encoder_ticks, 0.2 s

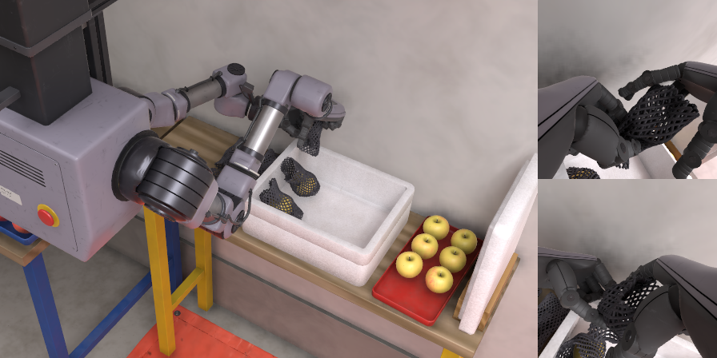R joints 32 -10 97 -4 -90 7, 617 -184 220, 2 17 -99, 100 -5 1, 96, tips 15 -12 123, 26 106 124, 5 106 126, -11 40 66, -27 38 60. L joints 51 -17 33 70 -62 -7, 621 -167 193, -41 -89 -21, -91 42 2, 6, tips 15 -34 124, 21 -54 125, 5 -54 125, -11 -41 64, -27 -38 58. Torso joints 518. Base. Camera -650 -794 1376, 63 36 -69, 53 -85 3
2406,1935,3148,2004,1026,2127,96,15,-12,123,26,106,124,5,106,126,-11,40,66,-27,38,60,2630,1855,2421,2849,1338,1974,6,15,-34,124,21,-54,125,5,-54,125,-11,-41,64,-27,-38,58,518,0,0,2048

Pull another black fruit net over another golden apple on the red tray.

2406,1935,3148,2005,1026,2127,88,15,-2,124,25,95,125,5,101,125,-12,40,66,-27,38,59,2630,1855,2421,2848,1338,1974,4,15,-36,124,21,-54,125,5,-53,124,-11,-41,64,-27,-38,57,518,0,0,2048
